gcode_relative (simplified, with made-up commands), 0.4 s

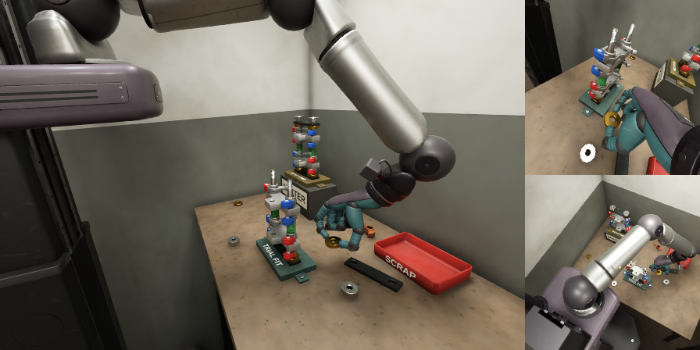R 441 -157 74, -33 -6 -94, -22 98 1, 17, tips 17 24 107, 17 67 108, 7 45 64, -10 42 57, -22 42 51. Base. Camera 165 -512 372, 33 89 -30, 93 -36 -6

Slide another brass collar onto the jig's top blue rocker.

G91 G1 X-27.1 Y29.7 Z92.4 A0.3 B0.1 C-13.9 S2.1
M100 (thumb) 0.4 3.0 -0.8
M100 (index) 0.6 -2.9 -0.9
M100 (ring) 0.2 1.0 -0.8
M100 (little) -0.3 0.8 -1.0
